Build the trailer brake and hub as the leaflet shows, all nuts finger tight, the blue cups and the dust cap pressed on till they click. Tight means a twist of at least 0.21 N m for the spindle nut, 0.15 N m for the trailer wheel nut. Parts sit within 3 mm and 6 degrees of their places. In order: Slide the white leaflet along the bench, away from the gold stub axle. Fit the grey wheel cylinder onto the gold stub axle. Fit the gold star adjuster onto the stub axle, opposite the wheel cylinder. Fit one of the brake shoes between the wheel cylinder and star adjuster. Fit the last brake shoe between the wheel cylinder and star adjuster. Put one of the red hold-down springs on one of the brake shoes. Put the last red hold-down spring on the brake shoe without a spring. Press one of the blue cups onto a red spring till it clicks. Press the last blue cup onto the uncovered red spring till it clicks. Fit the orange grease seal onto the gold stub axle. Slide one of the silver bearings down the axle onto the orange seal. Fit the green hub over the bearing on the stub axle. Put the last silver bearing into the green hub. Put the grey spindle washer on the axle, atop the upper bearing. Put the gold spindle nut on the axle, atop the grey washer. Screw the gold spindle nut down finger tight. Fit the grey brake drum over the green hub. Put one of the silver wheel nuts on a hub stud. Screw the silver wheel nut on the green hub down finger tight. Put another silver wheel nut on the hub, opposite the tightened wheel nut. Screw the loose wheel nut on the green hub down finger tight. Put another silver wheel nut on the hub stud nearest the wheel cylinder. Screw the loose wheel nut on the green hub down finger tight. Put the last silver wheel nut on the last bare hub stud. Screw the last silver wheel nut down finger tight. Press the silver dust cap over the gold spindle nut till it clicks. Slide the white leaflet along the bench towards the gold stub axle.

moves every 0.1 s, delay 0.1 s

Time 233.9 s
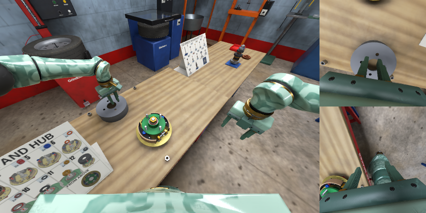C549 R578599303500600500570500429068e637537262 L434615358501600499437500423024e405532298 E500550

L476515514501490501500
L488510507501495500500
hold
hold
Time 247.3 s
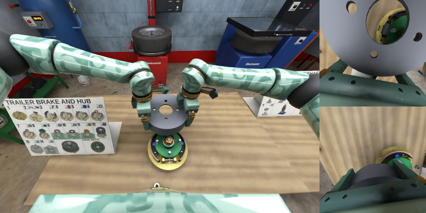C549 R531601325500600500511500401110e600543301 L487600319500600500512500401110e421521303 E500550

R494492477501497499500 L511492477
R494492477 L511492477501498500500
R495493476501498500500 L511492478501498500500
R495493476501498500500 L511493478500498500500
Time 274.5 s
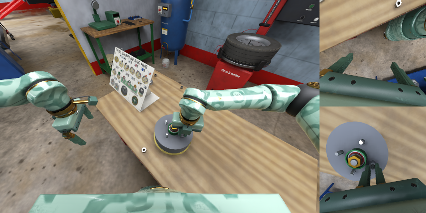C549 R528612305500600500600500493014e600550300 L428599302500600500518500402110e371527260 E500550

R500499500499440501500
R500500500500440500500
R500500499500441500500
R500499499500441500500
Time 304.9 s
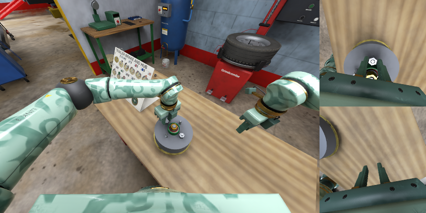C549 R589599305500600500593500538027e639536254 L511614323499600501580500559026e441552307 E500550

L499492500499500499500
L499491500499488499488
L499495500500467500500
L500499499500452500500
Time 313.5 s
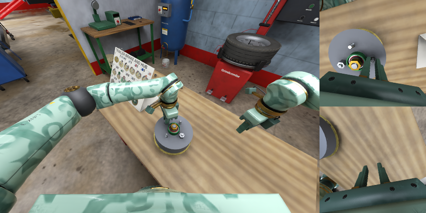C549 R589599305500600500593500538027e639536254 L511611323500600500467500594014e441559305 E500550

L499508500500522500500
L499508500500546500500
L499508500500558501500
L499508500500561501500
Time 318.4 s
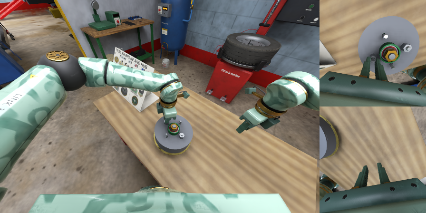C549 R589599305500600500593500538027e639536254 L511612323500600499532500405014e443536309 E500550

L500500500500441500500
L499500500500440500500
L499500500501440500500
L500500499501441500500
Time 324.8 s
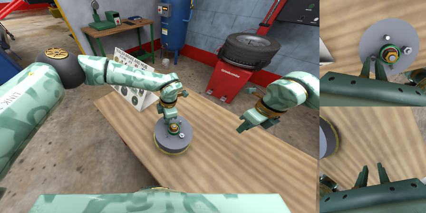C549 R589599305500600500593500538027e639536254 L511612323500600500538500408014e444534308 E500550

L500499499501441500500
L500500499501441500500e496513500
L500500500500442500500
L499500500500442500500
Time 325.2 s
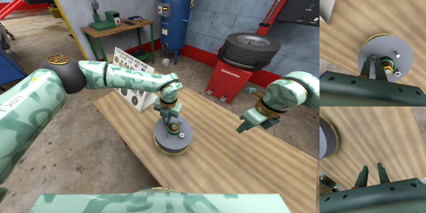C549 R589599305500600500593500538027e639536254 L511611323500600500595500469014e442538309 E500550

L500500500501441500500
L500500499501441500500
L500500499500442500500
L500500499500442500500
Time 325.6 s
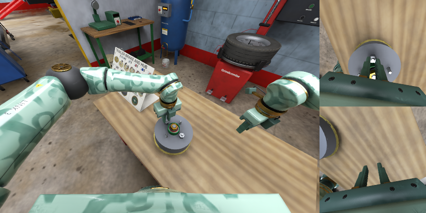C549 R589599305500600500593500538027e639536254 L511611323500600500591500542014e441543308 E500550

L500500499500442500500
L500500499500441500500
L499500499500441500500
L499500500501442500500
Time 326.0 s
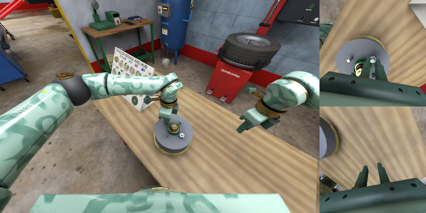C549 R589599305500600500593500538027e639536254 L511611323500600499516501599014e441548308 E500550

L500501500501446500500
L500508499500465500500
L500513499500491500500
L500510500500522500500
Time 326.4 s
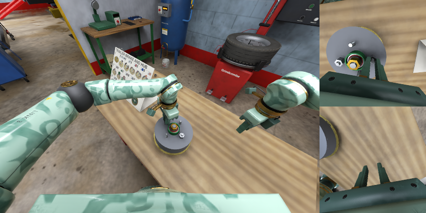C549 R589599305500600500593500538027e639536254 L511613323500600500456500590014e440554306 E500550

L500508500500546500500
L500508500500558501500
L500508500500560501500
L500508499500560501500
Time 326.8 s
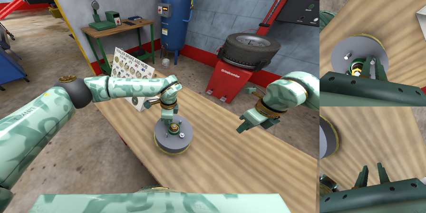C549 R589599305500600500593500538027e640536254 L511613323500600500518500598014e441551307 E500550

L500507499500560500500
L499507499499560500500
L499507499500560501500
L499507499500560501500
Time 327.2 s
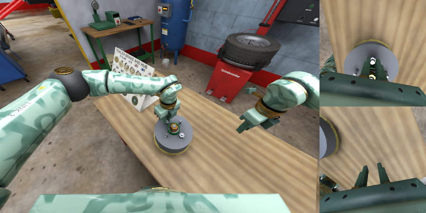C549 R589599305500600500593500538027e639536254 L511613323500600500580500560014e441545308 E500550

L499507499500560500500
L499507499499560500500
L499507499500560501500
L499507499500560501500
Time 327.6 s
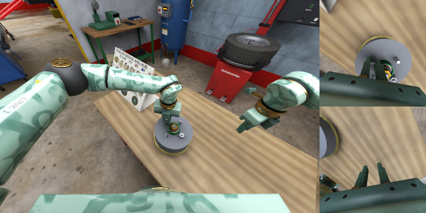C549 R589599305500600500593500538027e639536254 L511614323500600500595500468014e443540309 E500550

L498507499500560501500e503497500
L498507499499560501500
L498507499499560501500
L498507499500560501500
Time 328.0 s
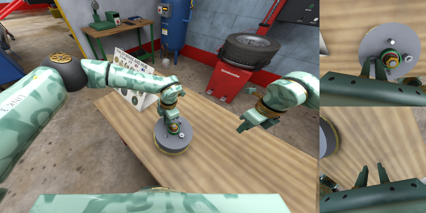C549 R589599306500600500593500538027e639536254 L511614323500600500537500407014e444536309 E500550

L498507500500560500500
L498507500499560501500
L498507500500560501500
L498507500500560501500
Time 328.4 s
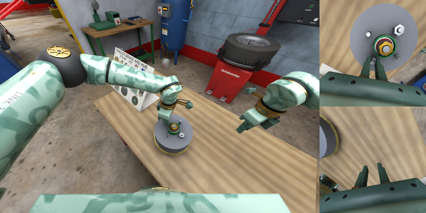C549 R589599306500600500593500538027e639536254 L511614323500600500454500411014e445532309 E500550

L498507500500560501500
L498507500500560501500
L499507500500560501500
L499507500500560501500
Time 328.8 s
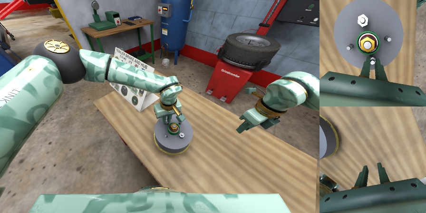C549 R589599306500600500593500538027e639536254 L511614323501600500403501478014e447529309 E500550

L499507500499560501500
L499507500500560501500
L499507500500556501500
L499507500500536501500
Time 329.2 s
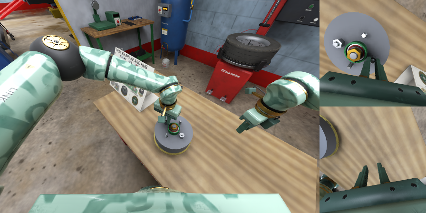C549 R589599306500600500593500538027e639536254 L511614323501600500414501550014e448527308 E500550

L500507500500514501500
hold
hold
L500499500
L500492500500498500500
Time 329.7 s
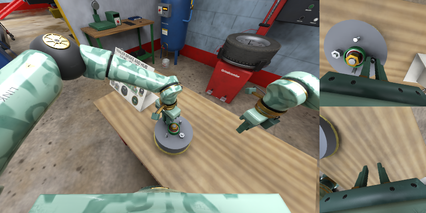C549 R589599306500600500593500538027e639536254 L511614323500600500433500574014e448526308 E500550

L500490500500483500500
L500494499501467500500
L500499499501459500500
L500500500500457500500
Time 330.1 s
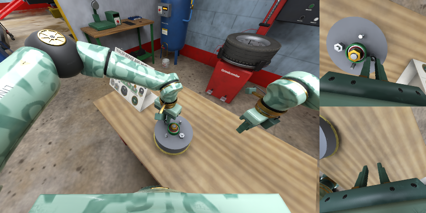C549 R589599305500600500593500538027e639536254 L511611323500600500417500556014e448525308 E500550

L500500500500457500500
L500501500500460500500
L500508500500475499500
L499514500500493499500
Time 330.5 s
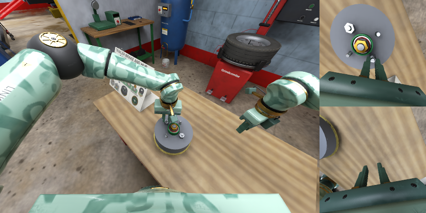C549 R589599305500600500593500538027e639536254 L511612323499600500400499498014e447526308 E500550

L499512499500515500500
L499507499500533500500
L499507499500541501500
L499507499500543501500
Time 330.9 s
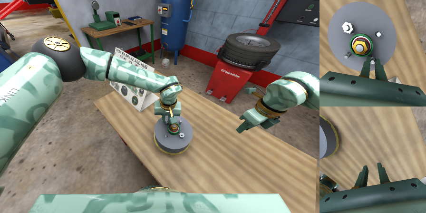C549 R589599306500600500593500538027e639536254 L511614323501600500401501512014e448527308 E500550

L499507499500543501500
L499507499500540501500
L499507499500526501500
hold
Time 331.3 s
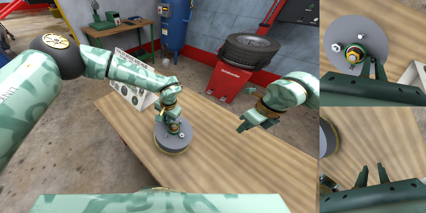C549 R589599305500600500593500538027e639536254 L511614323501600500421500561014e448526308 E500550

hold
hold
L499499499
L499492499499498501514
L500490500500481500500
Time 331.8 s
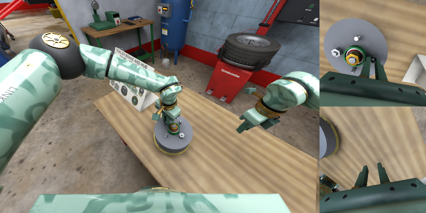C549 R589599305500600500593500538027e639536254 L511614323501600500431500572014e448526308 E500550

L500494499501463500500
L500499499500454500500
L500500500500453500500e498506501
L500500500500453500500
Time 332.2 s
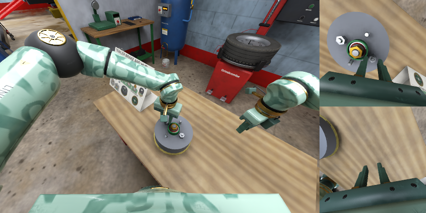C549 R589599305500600500593500538027e639536254 L511611323500600500410500543028e448525308 E500550

L500500500500452500500
L499500500500452500500
L499501500501456499500
L500509500501472499500
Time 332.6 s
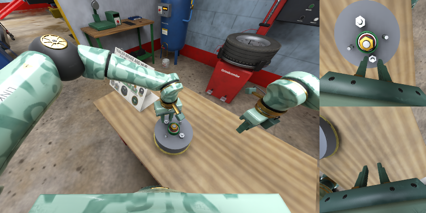C549 R589599305500600500593500538027e639536254 L511612323499600499406499466028e447527308 E500550

L500516499500489500500
L500513499
L500504499500501500472
hold
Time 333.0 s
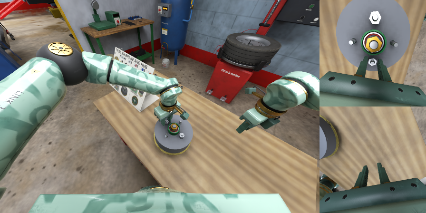C549 R589599305500600500593500538027e639536254 L511616323500600500417500444028e447531308 E500550

hold
L499499499500500500500
L499499499500502500500
L499499499500514500500
L499499499500525500500
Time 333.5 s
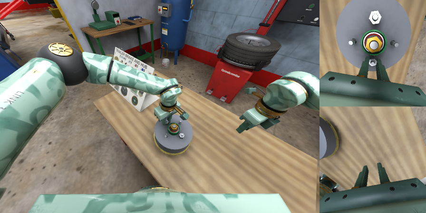C549 R589599305500600500593500538027e639536254 L511616323500600500417500445020e447531308 E500550

L500499499500520500500
hold
hold
hold
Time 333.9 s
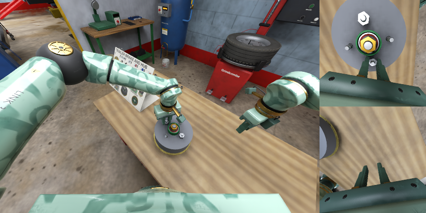C549 R589599305500600500593500538027e639536254 L511616323500600500406500465020e447530308 E500550

L499499499500502500510
L499499499500502500507
hold
hold
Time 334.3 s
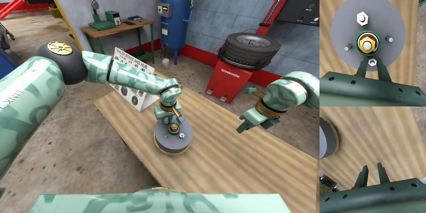C549 R589599305500600500593500538027e639536254 L511616323500600500406500466027e447530308 E500550

L500494500
L500483500
L500475500
L500475500
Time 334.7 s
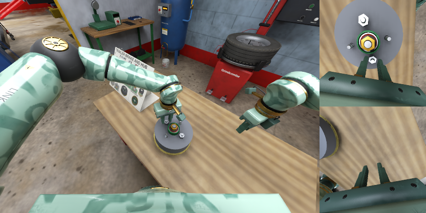C549 R589599305500600500593500538027e639536254 L511612323500600500406500467027e447528308 E500550

L500482499
L500491499
hold
hold
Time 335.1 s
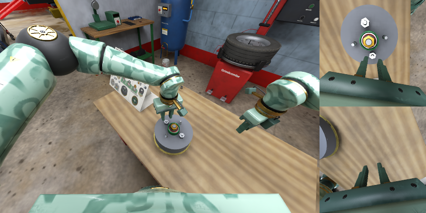C549 R589599305500600500593500538027e639536254 L511606323500600500406500467027e446523307 E500550

hold
B500501498
B502505490
B504510479
B507516467
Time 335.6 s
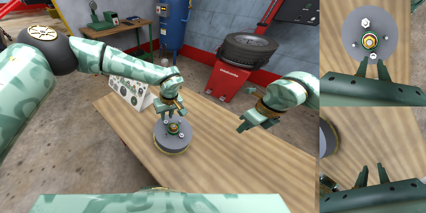C549 R589599305500600500593500538027e639536255 L511606323500600500406500467027e445523307 E500550

B509521456
B511525446
B513529437
B515532430
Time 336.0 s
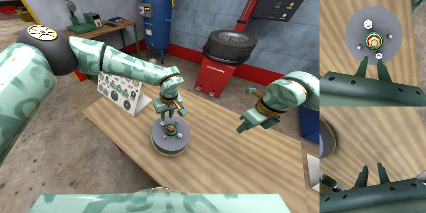C549 R589599305500600500593500538027e640536257 L511606323500600500406500467027e445523306 E500550

B516535425
B517536422
B518537420
B518537420
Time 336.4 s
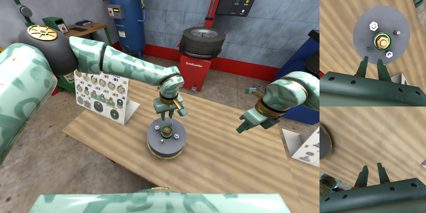C549 R589599305500600500593500538027e640536257 L511606323500600500406500467027e445523305 E500550

B517536422
B516534426
B514532431
B512529439
